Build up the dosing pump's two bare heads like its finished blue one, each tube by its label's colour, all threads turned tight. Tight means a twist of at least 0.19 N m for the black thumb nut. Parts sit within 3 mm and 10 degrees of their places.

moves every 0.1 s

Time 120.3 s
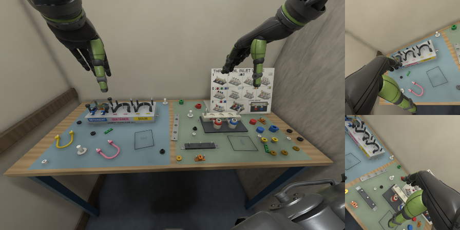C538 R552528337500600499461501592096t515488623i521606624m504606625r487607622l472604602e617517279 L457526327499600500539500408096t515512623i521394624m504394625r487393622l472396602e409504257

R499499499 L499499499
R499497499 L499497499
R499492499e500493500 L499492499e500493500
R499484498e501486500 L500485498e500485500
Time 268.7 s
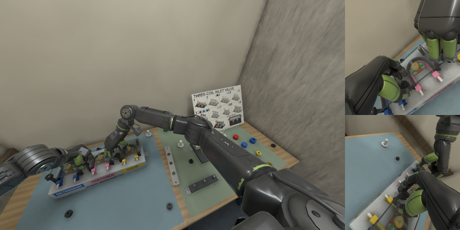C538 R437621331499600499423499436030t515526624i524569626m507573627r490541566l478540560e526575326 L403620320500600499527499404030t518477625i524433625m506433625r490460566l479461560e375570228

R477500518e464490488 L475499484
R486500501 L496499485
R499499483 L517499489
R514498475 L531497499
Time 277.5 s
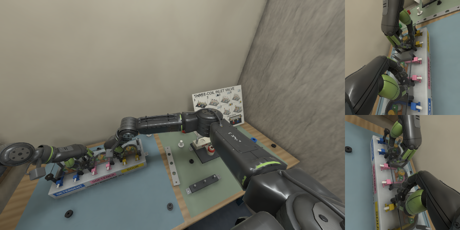C538 R436622329501600499405501531015t514532624i524561625m506562625r491540561l479540555e536568330 L405622318501600500435500424014t516467623i524437625m505439624r491460561l479460555e375568226

R501498499500543500500t504525491i497487496m500488495l500501498 L503498500501543500500t500474489i497515495m501512495l500500498
R501498500500550500500t504523491i498489496m500490495r500500497l500501498 L503498499500549501500t500478492i498513496m500511496r499499497l500499498
R500498500500556500500t503519493i498490496m500492496l500501498 L503498499500555500500t498485495i499510497m500508497l500499498
R501498500501558500500t503517494i498491497m499492497r499501498l500501498 L503498499500558500500t498484494r500499498e525501555
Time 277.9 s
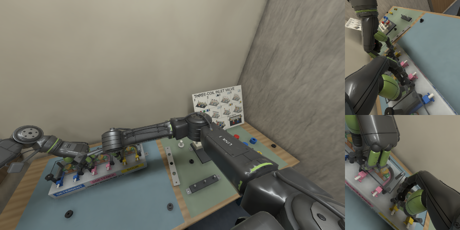C538 R436623328500600498451501587016t513531624i524560625m506562625r491540558l479541552e526570327 L405622318501600500401501488015t516469624i524437625m505439625r490459557l479459552e380570241

R501498500501549500500t502510498i499495499m500496499r500501500l500500499 L503498498500549500500t499490497i499505498m500504498
R502498500500527499500t502502500i500500501m500499500r500500501l500500501 L502498498500527500500t500498500i499500500m500501500r500500501l500501501
R503498500500499499500t503499500i500503500m500502500 L502499498500499501500t499501500i500498500m500498500
R503499499500468500500t503498500i500505500m500504500e524494513 L502499497499469502500t498503500i500496500m500495500e485500474
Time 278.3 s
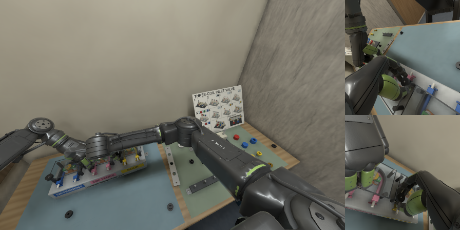C538 R436622329500600499478501598019t512529624i524562626m506563625r490541558l478541553e517572322 L406621318501600501402501518018t518470624i524436625m505439625r490459558l478460552e385569251

R502499499500449500500t502497500i500505500m500504500 L501499497499449501500t498503499i500496500m500495500
R502499499500443500500i500503500m500502500 L501499498500443500500i500498500
R502499499500445500500t501498500i500502500r500500502l500500501e533489512 L500499499500445500500
R502499500500452500500t501499500r500500504 L501499500500452499500t499501500m500499500r500500502l501500502e489492467
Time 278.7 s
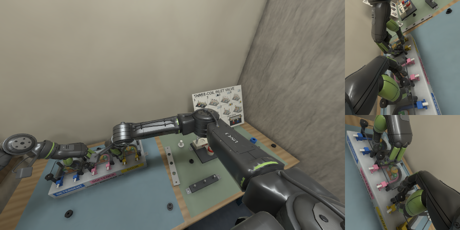C538 R436622328501600500411501547026t514526624i524567625m506567625r490540560l478541553e532568329 L405621318500600499423500437025t517473623i524433625m505434625r490459558l478460553e376568232

R501499500499459501500t501500500m500501500l501498503 L501499500501458499500t499501501m501499500r500500504l500500502
R501499500499466501500t501505500i499495500m500495500r500500506l501498506 L501498500501466500500t499498501i500504500m501505500r500501507l500501506
R501499500499482501500m500495500 L502498499501482500500m501505500
R501499500500500501500t500505500i500494500m500495500 L502498499500500500500t499496500i500504500m500505500
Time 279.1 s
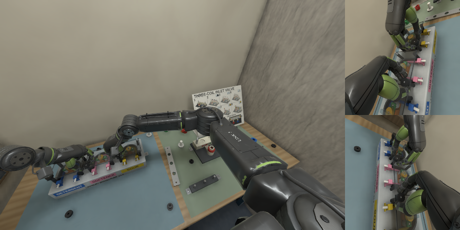C538 R435622329500600499401500511020t515528625i523563626m506563625r491540566l479539559e536567330 L405621318500600501452501412021t515472624i524436625m506437626r490460565l478461559e374566224

R502499499500520500500t501509498i500496499m500496499r499500500e498503499 L501499499500520500500t499495500i500504500m500503500
R502499499500534500500t502524491i498490496m499490495r500500497l500500498 L501499499500534500500t500498500i500499500m500501500
R501500499500542500500t504532486i497485494m499484492r500500497 L501500499500542500500t501489497i499505498m500506497r500499499e509513527
R501499500500548500500t506528488i497487494m499485492r500500497l501500497 L502500499500548500500t502476491i498513496m499512494r500500497l501499498
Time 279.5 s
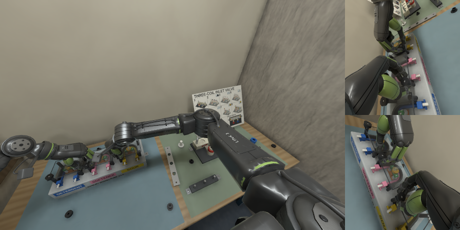C538 R436623328500600499418501557014t512532623i524561625m506563625r490540564l479539558e533568329 L405622318501600500415501447017t517469624i524436625m506438625r490460565l478461559e376569231

R501498501500554500500i498486495m500485493r500500497l501501497 L503500498500554500500t502472488i497516494m499515493
R501498501500557500500t506526490i498487495m500486494r500500497e455505483 L503499498500558501500t500473489m500513494r500500497l501499497
R501498501501551500500t506525491r500500497l500500498 L503499498500551501500t498474489m501511495r500500497e524496549
R502498500501530500500t507524491i497490496m500488495r500500497l500500498 L503498496499530500500t497476490m501507496r500500497l500500498
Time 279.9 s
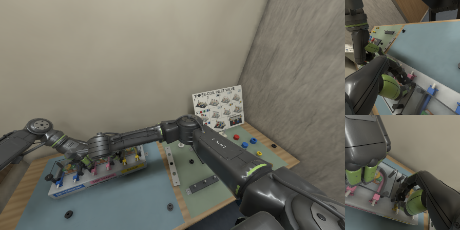C538 R436623328499600499479501598014t511531624i524559624m506562625r490540560l479540554e518570323 L406621318501600501402501518013t520468624i522436625m506444623r490460561l479460556e384570250

Rt508523492i497492497m500489496l500500498 Lt495477491i499516495m500505498r500500497l500500498
R502498500500502499500t508520493i498493498m500490496r500501497l500501498 L502498495499502501500t494478491i499515495m500504498l500500498
Rt508519494l500501498 Lt493479492i499514496r500499497l500499498
Rt509518495i498493498m499490496 Lt493480493i499513496m501503499l500499498
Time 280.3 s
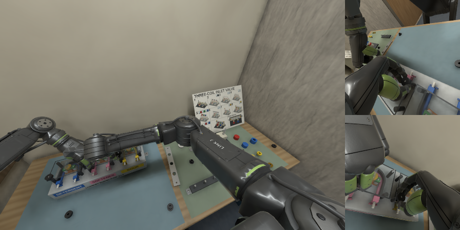C538 R436622328500600499482501598015t512531624i524560625m506563625r490541557l479541552e516571321 L406621318502600501402501522014t519469624i522437625m505443624r490459558l478459553e386569252

Rt506512497i498495498m499494497 Lt496487496i500508498m500502499r500500499l500500499
R502498500500501500500t501503499i500499499m500499499r500500501l500500501 L501499496500502501500t500497499i500502499m500501499r500501501l500501501
R502499500500495500500t499499500i500502500m501502500 L501499496500495501500t501501500i500498500m500499500
R502499500500472500500t500497500i500504500m501504500 L500499497499472501500t501503500i499496500m500497500r500500501e487500478
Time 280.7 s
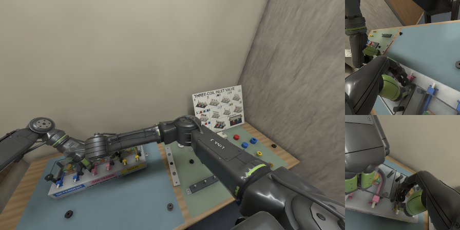C538 R435622328500600499475501597019t511529624i524562625m506564625r491541558l478541552e517571322 L406621318501600501401501514019t518472624i523435625m505442624r490460558l478460553e385570251

R502499499500451500500t500496500i500505500m500505500 L500499497499451501500t501503500i500495500m500496500
R503499498500443500500m500503500e542493517 L500499498499443501500i500499500
R502499499500444500500l500499500 L500499499500444500500
R501499500499451501500t502500500r500500503l500500502e523490508 L500499499501450500500
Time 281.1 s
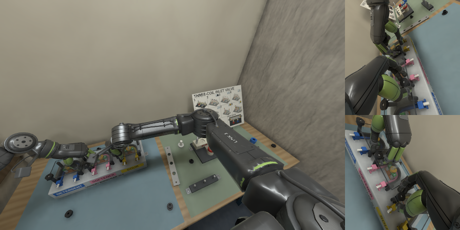C538 R436623329501600500413501550026t512526624i525566625m507568625r491541558l478540553e532568329 L405621318500600500420500440024t519474624i523433625m505437625r491460559l478460554e376569233

R501498500499457501500i499501500r500500504l500500502 L500499499501456500500
R501498500499463501500t503505500i499497500m500495500r499499507l501499507 L500498500501462500500t496495500i501504500m501498500r500500507l501501506
R501498500500478501500 L501498500501478499500m501498501e497493491
R501499499500497501500i500497501m500495500r500500504 L502498499501497500500t497495500i501504500
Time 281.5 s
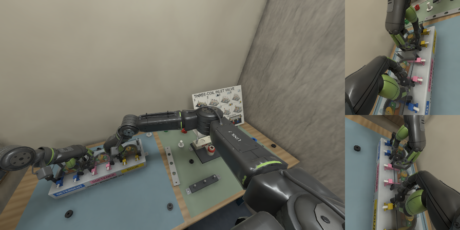C538 R436622329501600500401501510020t515528624i524564625m507564625r490540565l479539559e536566330 L405622318501600500452500412021t516471624i524436625m506435625r491460565l479461559e374566224

R501499499500517501500t500499500i500497501m500496500 L501498499500516500500t499495499m500502500
R501499499500532500500t500501500i500501500m500499500 L501498500500532500500t500485495i499507497m500507497r499499498l500500498
R501499499500540500500t502516496i499495498m499492497r500500498l500500498 L501499500500540500500t501481493i498510496m500509496r500500497e509516526
R502499500500547500500t503529489i498488495m499485493r500500497 L502499500500547500500t501480493i498512496r500500497l501500497
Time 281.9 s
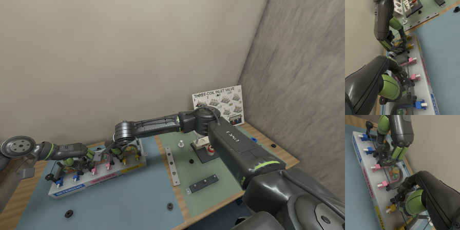C538 R436622329501600499416501555017t514531624i524562625m506563625r490540565l479539559e534566330 L405622318501600500417500444016t518467624i524436625m506438624r490460563l479461557e376569230

R501499500500552500500t505534485i498484494m499483491l501500497 L503498499501553500500t500478491i498515495m500509496r500500497l501499497
R501499500500556500500t507531486i497485494m499485492r500500497 L503498499501557500500t498474489i498517494m500510496r500500497
R501498500501554500500t510530487i497487495m499484493r500500497l501500497 L504498498500554501500t496471487i497519493m500510495r500500497l500500498e524492551
R502498500501535500500t513528489i497489496m499485494r500500497 L503497497500535501500t494469485i497520492m500510495r500500497l500500498
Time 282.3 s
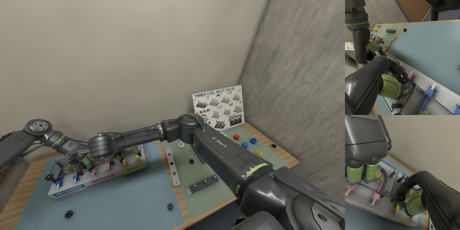C538 R436623328500600499477501597013t505532623i524559624m507563625r490540561l479539555e519570323 L406622318501600501401501516011t526466623i524437625m505442623r490460560l479460554e384570249

R503497499501514500500t515526490i498491497m499486494r500500497l500500498 L502497496t491470486m501507497l500500498
R503498499t518523492i498493498m498488495r500500497l500500498 L502497496500503501500t488473488i497518493m501506497r500499498l500499498
Rt517520494i498494498m498489495l500500498 Lt487475489i497516494l500499498
Rt513514497i499495499m498492497 Lt496483494i498510497m500506498
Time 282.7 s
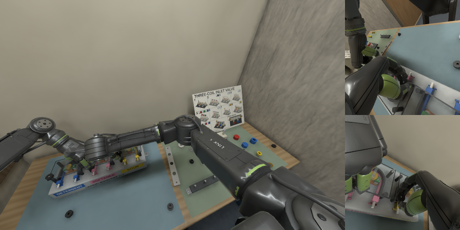C538 R436623329500600500482500598015t508532623i524561625m507563626r491540558l479539553e516570322 L406621317501600501402501522012t523466623i523439624m506438624r491459557l479459552e385569252

R501498500t503505499i500498499m500497499r500500501l500500501 Lt498494498i500503499m500503499l500500501
R501497500t498500500i500500499m501501500 Lt502501500i501498501m500501500r500501501
Rt498498499i500502499m501503500 L501497500t501503499i501496500m500498499
R501497499t499496499i500504500m501505500 L501497500t501504500i500494500m500496500l500501500
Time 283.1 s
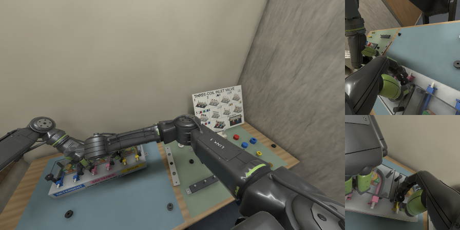C538 R436622329500600500482500598020t506529623i524563624m508565626r491540560l479539554e516570322 L406621318501600501402501522017t525469623i525436625m506437624r491460558l478459553e385569252

R501497499t504492500i500509501m500507500r500500502l500500502 L501497499t495508500i500491500m500492500r500500502l501502502
R503496499t507493501i499507501m499505500 Lt492508501i499495500m501493501r499499505l501502503
R510487500500502500500t507497501r500500502 L501498499t492505501
R521480502500505500500t504499501i500501500r500500502l500500502 L501497498r500500504l500499504
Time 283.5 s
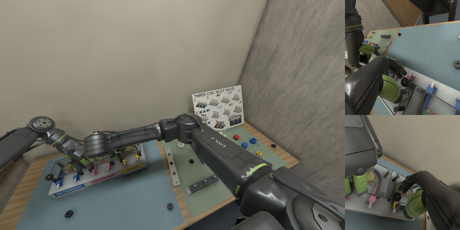C538 R438618329500600500484500599033t513523624i523570625m507571626r491540562l479539556e517569323 L406621318501600501402500522032t517477624i524430625m506430625r490459563l479462556e385569252

R539484506499509500500e527494513 L501488493500497500500i500500501r500500502l500499503
R556493508499512500500t501500500r499500502l500500502e538499515 L499481485500493500500t499500500r500500502l500500503
R566498509500515500500r499500502l500500502e546498515 L496484471500487500500t499500500r500500502
R568500509500516500500r500500502e548484514 L493494457500481500500
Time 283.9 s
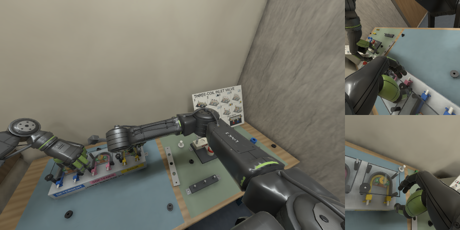C538 R461616333499600499503501600033t514523624i524570625m507571626r490540564l478539559e532567329 L404615309500600501400500508032t516477624i524429626m506430625r490460566l479461559e380567242

R568502509500516499500r500500502e548470512 L491510450499477500500
R568504509500516499500l501500501e549477507 L491523450500477500500
R569505510499516499500e553481503 L492532454500479499500
R569506511499516500500e552487498 L493534460500481499500
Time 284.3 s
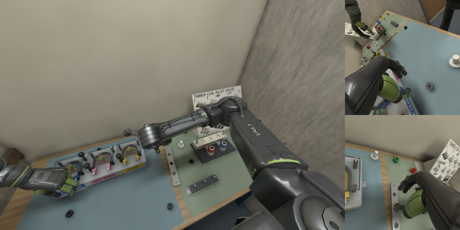C538 R490618339500600499526501596033t514523624i524570625m507571626r490540566l479539560e554558333 L400627289501600501403501475032t516477624i524429626m507430625r490460566l479461560e373567215

R569507511500516500500e555494494 L496533468499485500500
R568506510500516499500e554500489 L497527477500489500500e501501484
R567506510499516499500e553501485 L499516488
R567506510500516499500e554500480
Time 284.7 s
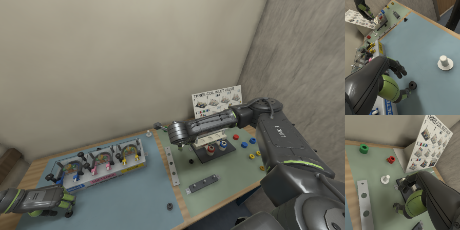C538 R519621344500600499549501587033t514523624i524570625m507571626r490540566l479539560e578556329 L398636281501600501407501462032t516477624i524429626m507430625r490460566l479461560e373566203

R568507510500515499500e553502475
R567505509500515500500e550500471
R568506509500516500500
R567505509500516500500
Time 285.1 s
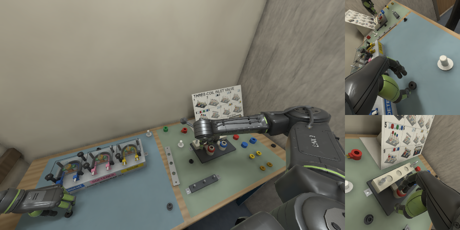C538 R547624348499600499568501574033t514523624i524570625m507571626r490540566l479539560e601556317 L398636281501600501407501463032t516477624i524429626m507430625r490460566l479461560e373567203

R567505510500516499500 L500499499
R567506510500516499500 L500499499
R567506510500516500500
R567505509500515500500
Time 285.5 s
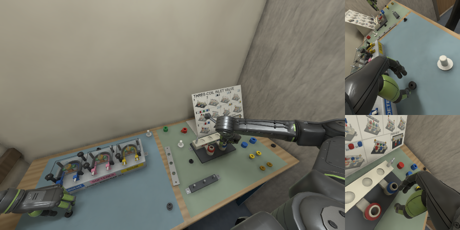C538 R576626354499600499583502555033t514523624i524570625m507571626r490540566l479539560e616557301 L398636281501600501407501463032t516477624i524429626m507430625r490460566l479461560e373567203

R566505509500515499500
R567506509500516499500
R566505510501516500500
R566505509501516500500
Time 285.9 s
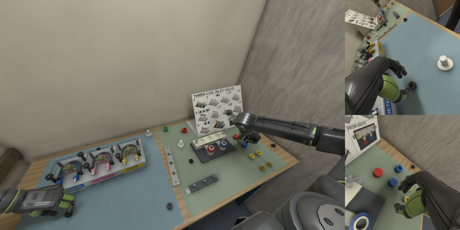C538 R604629359499600499594502535033t514523624i524570625m507571626r490540566l479539560e622556291 L398636281501600501407501463032t516477624i524429626m507430625r490460566l479461560e373567203

R566505509500515499500
R566505509500515499500
R566505509501516499500
R566505509501516499500
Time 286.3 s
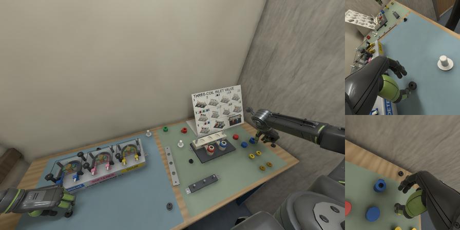C538 R633632364499600499599501511033t514523624i524570625m507571626r490540566l479539560e623556289 L398636281501600501407501463032t516477624i524429626m507430625r490460566l479461560e373567203

R565505509500515499500
R563505509500515499500e487505525
R554509508501513499500e482507530
R541510508501510499500 L499499499500499500500
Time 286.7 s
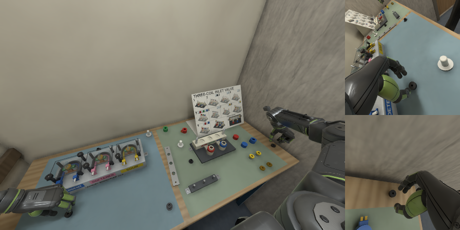C538 R659636368499600499600501491033t514523624i524570625m507571626r490540566l479539560e617559299 L397636281501600501407501462032t516477624i524429626m507430625r490460566l479461560e372567203

R522506504
R505501501 L499499498500500500500
R498499499501500500500 L500499498
R498499499
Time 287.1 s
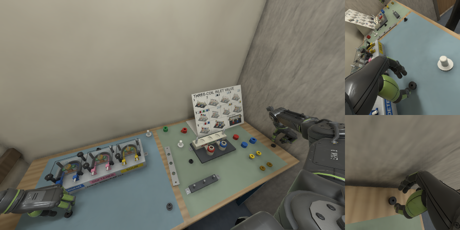C538 R662637369499600500599501488033t514523624i524570625m507571626r490540566l479539560e614561303 L398636281501600500407501462032t516477624i524429626m507430625r490460566l479461560e373567203

hold
hold
hold
L499500499
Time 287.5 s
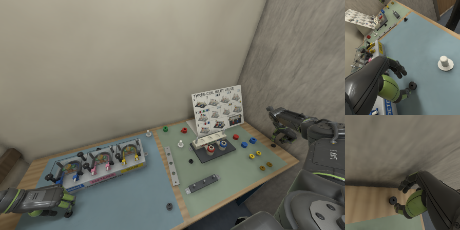C538 R662638369499600500599501488033t514523624i524570625m507571626r490540566l479539560e613561303 L398636281501600500407501462032t516477624i524429626m507430625r490460566l479461560e373567203

R498498499 L498501499
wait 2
L500499499
hold
L499504499
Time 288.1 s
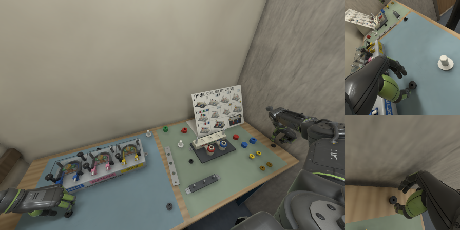C538 R662638369499600500599501488033t514523624i524570625m507571626r490540566l479539560e614561303 L397636281501600500407501462032t516477624i524429626m507430625r490460566l479461560e373567203

L499514498
L499521498500500501500
L499522498
L500517499500500500500t499495500i500507500m500504501
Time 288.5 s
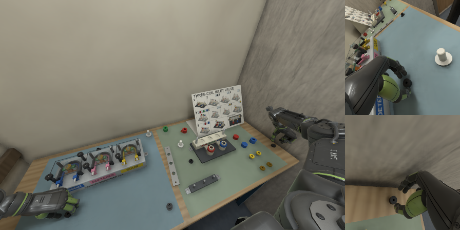C538 R662638369499600500599501488033t514523624i524570625m507571626r490540566l479539560e614561303 L397644281500600500407500462032t516477624i524429626m507430625r490460566l479461560e373569204

L499511499
L499505499t500495500i500507499m500505500
Lt500496500i500507500m500506500
L500500499t500496500i500506500m500506500
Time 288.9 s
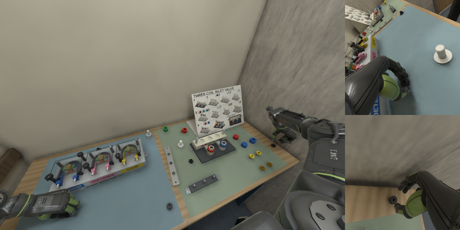C538 R662638369499600500599501488033t514523624i524570625m507571626r490540566l479539560e614561303 L397647281500600500407500462020t515472625i524438626m507437626r490460566l479461560e373571205

Lt500501500i499500500m500505500
Li499499499
Lt501494499i499506499m500502499
L499494499t501488497i499509498m500503498r500500497l500499498
